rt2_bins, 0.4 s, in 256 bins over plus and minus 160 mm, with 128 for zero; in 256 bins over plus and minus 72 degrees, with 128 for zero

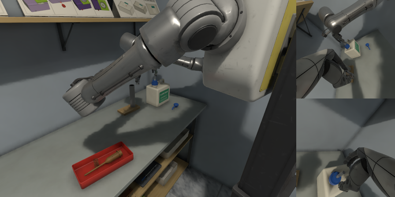R 759 -169 271, 1 0 -100, 86 -50 0, 59, tips 13 13 134, 26 88 136, 7 89 136, -11 43 71. L 564 100 332, 8 7 -99, -65 76 0, 7, tips 16 -33 134, 17 -66 136, 7 -47 73, -11 -44 65. Base. Camera -183 546 629, 74 -51 -44, -57 -82 0

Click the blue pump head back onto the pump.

0 105 110 144 128 127 141 123 128 131 128 128 126 128 128 126 128 128 128 128 148 100 128 128 128 128 255 128 131 129 128 125 128 128 128 127 128 128 126 128 128 128
